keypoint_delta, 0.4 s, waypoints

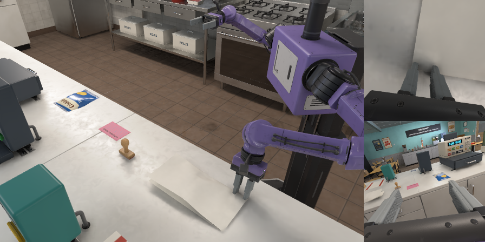R 79 408 1435, -81 7 -58, -58 3 82, 94. L 177 695 588, -16 97 -20, -78 0 63, 26. Camera 1595, -1 58 82, 100 2 0

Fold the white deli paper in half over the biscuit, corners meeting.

R499500500 L499485501498500502505500497
